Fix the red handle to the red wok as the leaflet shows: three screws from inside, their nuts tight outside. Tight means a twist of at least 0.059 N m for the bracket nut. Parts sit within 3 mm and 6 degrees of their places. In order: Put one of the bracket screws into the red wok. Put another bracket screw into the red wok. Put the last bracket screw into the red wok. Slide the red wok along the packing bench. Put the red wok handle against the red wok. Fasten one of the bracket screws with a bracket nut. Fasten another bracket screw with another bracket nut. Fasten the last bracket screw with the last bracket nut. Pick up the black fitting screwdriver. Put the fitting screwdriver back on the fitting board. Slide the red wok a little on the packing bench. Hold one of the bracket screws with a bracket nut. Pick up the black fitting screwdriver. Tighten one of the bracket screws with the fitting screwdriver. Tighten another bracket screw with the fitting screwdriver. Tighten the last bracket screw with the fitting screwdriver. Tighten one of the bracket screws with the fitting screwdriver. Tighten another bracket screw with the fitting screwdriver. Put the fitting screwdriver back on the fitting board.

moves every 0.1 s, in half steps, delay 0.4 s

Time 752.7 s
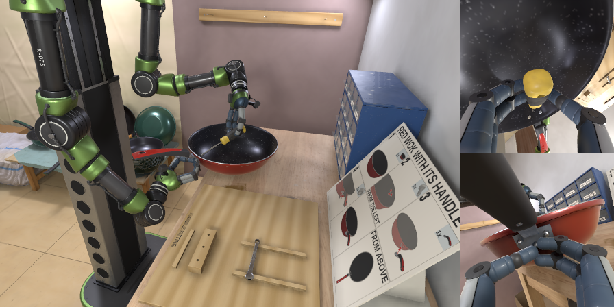C529 R473625465579465550559524423000t500492629i512508631m488502628e391577427 L506607485488588454533460415025t500521644i512479645m488479646e422575531

hold
L497500499494504496500
L496502502488506493500
L496502502479510488500
L495502503472512483500
L496500502469514482500
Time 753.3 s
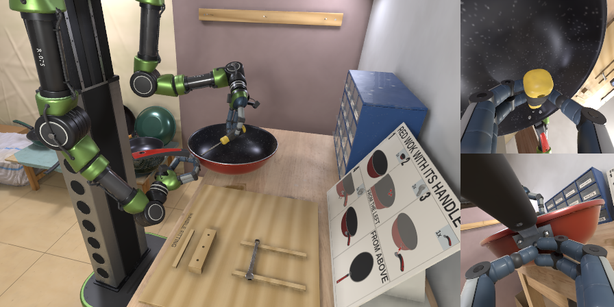C529 R473625465579465550559524423000t500492629i512508631m488502628e392577427 L506607485489587451531456416025t500521644i512479645m488479646e421575530

L496500502470512483500
L496500502479508488500
hold
hold
hold
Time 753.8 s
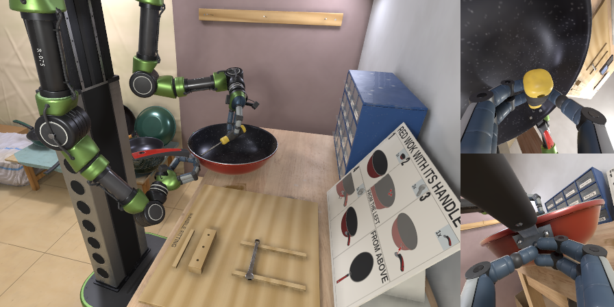C529 R473625465579465550559524423000t500492629i512508630m488502628e391577427 L506607485493579439521441422025t500521644i512479645m488479646e420575528

hold
L498500501494504496500
L498500501488506493500
L496502502478510486500
L496502502472512483500
L496502502469514482500
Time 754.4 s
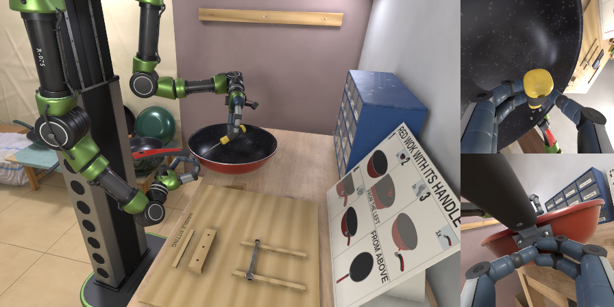C529 R473625465579465550559524423000t500492629i512508630m488502628e391577427 L506607486495575434516435425025t500521644i512479645m488479646e420575527

L497502504470514483500
L496500502479510488500
hold
hold
hold
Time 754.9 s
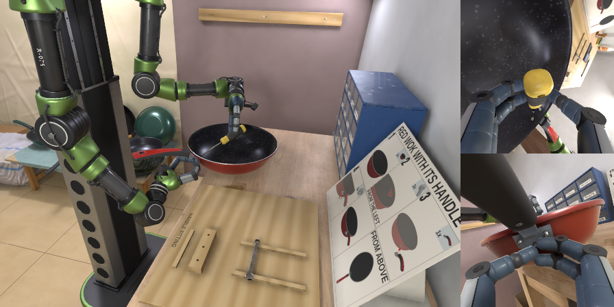C529 R473625465579465550559524423000t500492629i512508630m488502628e391577427 L506607486496567426508426433025t500521644i512479645m488479646e422575527

hold
L498502501494502496500
L498502501488506493500
L498502501478510486500
L496502502472512483500
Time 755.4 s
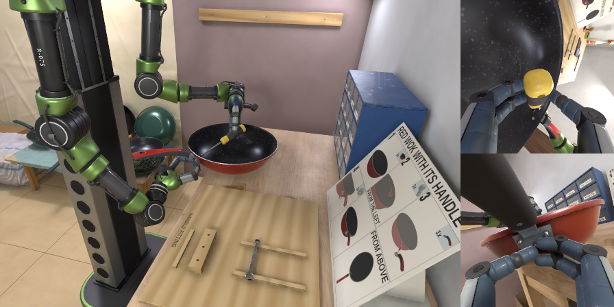C529 R473625465579465550559524423000t500492629i512508630m488502628e391577427 L506607486496559419499419441025t500521644i512479645m488479646e424576526

L496502502469514482500
L498502501470512483500
L498500501479510488500
hold
hold
